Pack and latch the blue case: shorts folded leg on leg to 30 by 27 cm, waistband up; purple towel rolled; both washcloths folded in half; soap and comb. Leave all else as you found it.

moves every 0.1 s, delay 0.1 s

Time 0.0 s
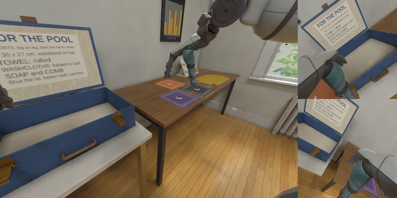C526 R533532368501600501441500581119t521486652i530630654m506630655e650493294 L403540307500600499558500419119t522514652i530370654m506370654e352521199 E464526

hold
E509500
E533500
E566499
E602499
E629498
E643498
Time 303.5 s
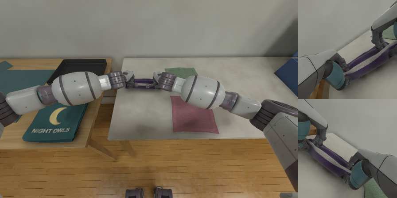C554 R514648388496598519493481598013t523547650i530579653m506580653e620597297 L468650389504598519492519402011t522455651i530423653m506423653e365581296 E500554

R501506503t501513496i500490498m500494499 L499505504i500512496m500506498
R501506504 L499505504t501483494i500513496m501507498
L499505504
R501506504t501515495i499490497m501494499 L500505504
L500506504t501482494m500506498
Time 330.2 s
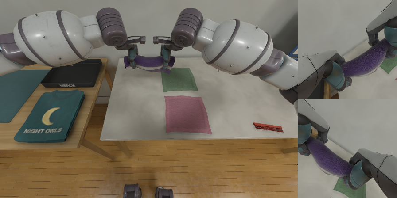C554 R522594377497600500494500600015t523542652i529576654m506579653e629565305 L479596378503600499493500400019t523458652i530420654m506418653e367549308 E500554

B500482500
B500481500
B500481500
B501480500
B501479500
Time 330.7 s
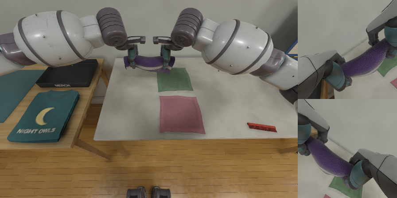C554 R522594377497600500494500600015t523542652i529576654m506579653e628565305 L479596378503600499493500400019t523458652i530420654m506418653e367549308 E500554

B501477501
B500476501
B500475500
B500475499
B501474500
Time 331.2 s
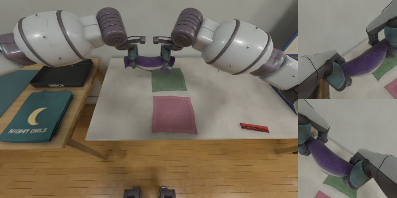C554 R522594377497600500494500600015t523542652i529576654m506579653e628565305 L479596378503600499493500400019t523458652i530420654m506418653e367549308 E500554

B501473500
B500471500
B500471500
B500470501
B501469500
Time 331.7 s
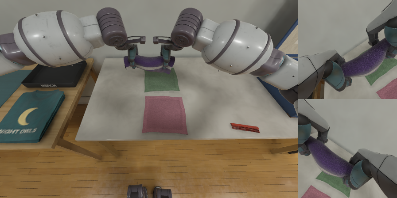C554 R522594377497600500494500600015t523542652i529576654m506579653e628565305 L479596378503600499493500400019t523458652i530420654m506418653e366549308 E500554

B501468500
B501468500
B500467500
B500466500
B501465500
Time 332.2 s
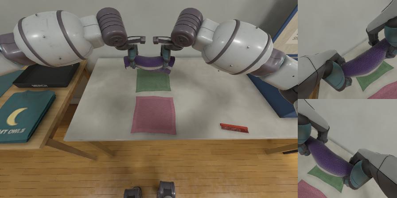C555 R522594377497600500494500600015t523542652i529576654m506579653e628565305 L479596377503600499493500400019t523458652i530420654m506418653e366549308 E500554

B501465501
B501464500
B500463500
B501462500
B501462501
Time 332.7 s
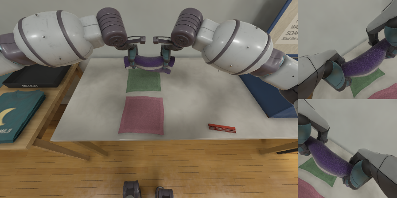C555 R522594377497600500494500600015t523542652i529576654m506579653e628565305 L479596377503600499493500400019t523458652i530420654m506418653e366549308 E500554

B501462500
B500461500
B500460500
B501459500
B501459500
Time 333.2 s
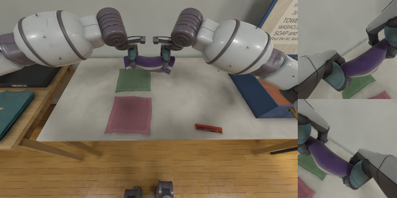C554 R522594377497600500494500600015t523542652i529576654m506579653e627565305 L479596378503600499493500400019t523458652i530420654m506418653e366549308 E500554

B501459500
B501459500
B501458500
B501457501
B500457501
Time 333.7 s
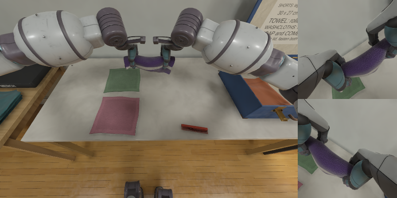C554 R522594377497600500494500600015t523542652i529576654m506579653e627565305 L479596378503600499493500400019t523458652i530420654m506418653e366549308 E500554

B500457500
B501457500
B501456500
B501456500
B501456500
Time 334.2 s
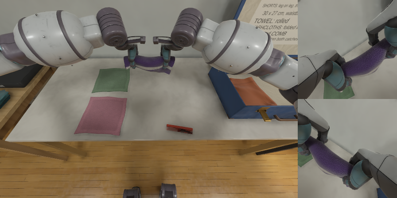C554 R522594377497600500494500600015t523542652i529576654m506579653e627565305 L479596378503600499493500400019t523458652i530420654m506418653e366549308 E500554

B501455500
B500455500
B500455500
B501455500
B501455501
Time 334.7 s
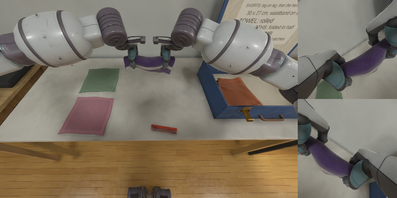C554 R522594377497600500494500600015t523542652i529576654m506579653e627565305 L479596378503600499493500400019t523458652i530420654m506418653e366549308 E500554

B501455501
B501455500
B501455500
B501455500
B501455500
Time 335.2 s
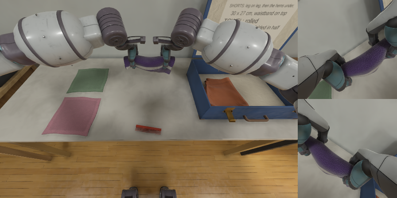C554 R522594377497600500494500600015t523542652i529576654m506579653e627565305 L479596378503600499493500400019t523458652i530420654m506418653e366549308 E500554

B501455500
B500455500
B500455500
B501456500
B501456501
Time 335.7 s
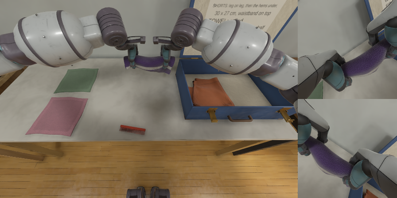C554 R522594377497600500494500600015t523542652i529576654m506579653e629565306 L479596378503600499493500400019t523458652i530420654m506418653e368549308 E500554

B501456501
B501456500
B501456500
B501457500
B500457500
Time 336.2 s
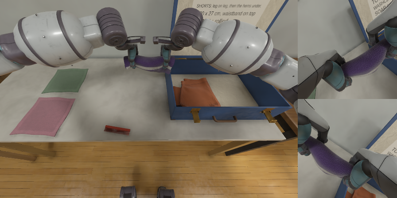C554 R522594377497600500494500600015t523542652i529576654m506579653e627565305 L479596378503600499493500400019t523458652i530420654m506418653e366549308 E500554

B500458500
B501458500
B501458500
B501458500
B501459500
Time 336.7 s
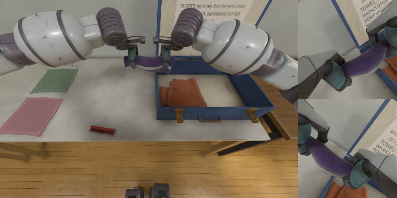C554 R522594377497600500494500600015t523542652i529576654m506579653e627565305 L479596378503600499493500400019t523458652i530420654m506418653e366549308 E500554

B501460500
B500461500
B500461501
B501461501
B501462500
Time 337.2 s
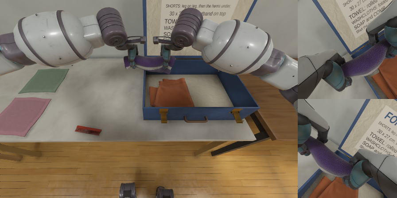C554 R522594377497600500494500600015t523542652i529576654m506579653e627565305 L479596378503600499493500400019t523458652i530420654m506418653e366549308 E500554

B501463500
B501463500
B501464500
B500465500
B500465500
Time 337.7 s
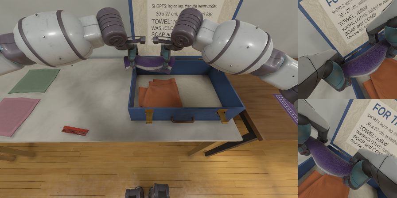C554 R522594377497600500494500600015t523542652i529576654m506579653e627565305 L479596378503600499493500400019t523458652i530420654m506418653e366549308 E500554

B500466500
B501467500
B501468500
B501468500
B500469500
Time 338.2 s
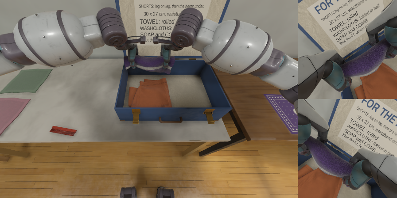C554 R522594377497600500494500600015t523542652i529576654m506579653e628565305 L479596378503600499493500400019t523458652i530420654m506418653e366549308 E500554

B500470500
B500471501
B501472501
B501473500
B501473500
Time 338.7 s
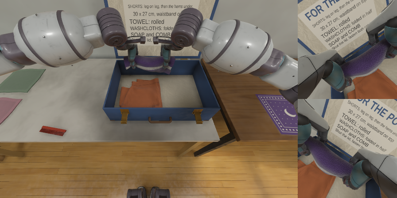C554 R522594377497600500494500600015t523542652i529576654m506579653e628565305 L479596378503600499493500400019t523458652i530420654m506418653e367550308 E500554

B500474500
B500475500
B500477500
B501478500
B501479500
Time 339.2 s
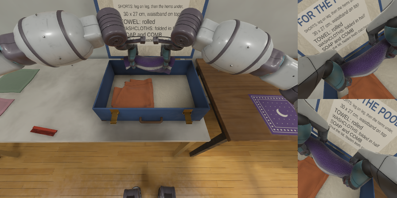C554 R522594377497600500494500600015t523542652i529576654m506579653e628565305 L479596378503600499493500400019t523458652i530420654m506418653e367550308 E500554

B500479500
B500480500
B500481500
B500483500
B500484500
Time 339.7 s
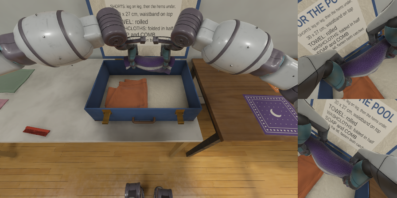C554 R522594377497600500494500600015t523542652i529576654m506579653e629565305 L479596378503600499493500400019t523458652i530420654m506418653e368549308 E500554

B501485500
B501485500
B500486500
B500488500
B500489500
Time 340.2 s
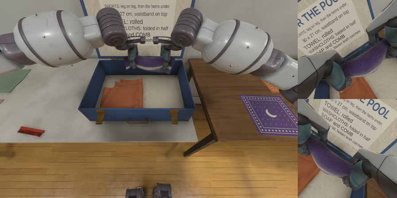C555 R522594377497600500494500600015t523542652i529576654m506579653e628565305 L479596377503600499493500400019t523458652i530420654m506418653e367549308 E500554

B500490500
B500491500
B500493500
B500494500
B500495500
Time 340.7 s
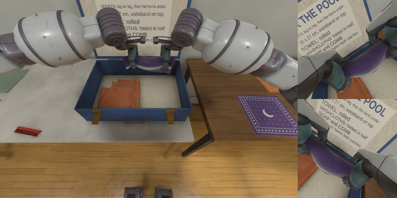C554 R522594377497600500494500600015t523542652i529576654m506579653e629565305 L479596378503600499493500400019t523458652i530420654m506418653e368549308 E500554

B500495500
hold
B500498500
hold
hold
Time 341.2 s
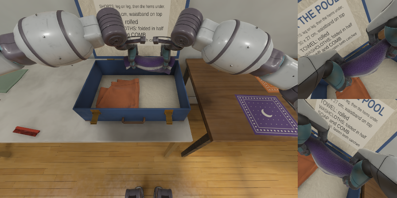C554 R522594377497600500494500600015t523542652i529576654m506579653e629565305 L479596378503600499493500400019t523458652i530420654m506418653e368549308 E500554

hold
hold
hold
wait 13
R502501503501500500500 L502501503501500500500
R505502506 L505502506502500500500
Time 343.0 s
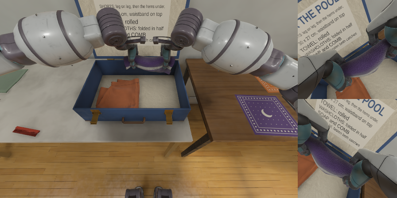C554 R522594377497600500494500600015t523542652i529576654m506579653e629565305 L479596378503600499493500400019t523458652i530420654m506418653e368549308 E500554

R509504509502500499500 L508504510503500499500
R511505512504500499500 L511505512504500499500
R512507514505500499500 L512507514504500499500
R513508515505500499500 L512508516505500499500t500492498
R513509516505500499500 L512509517505501499500
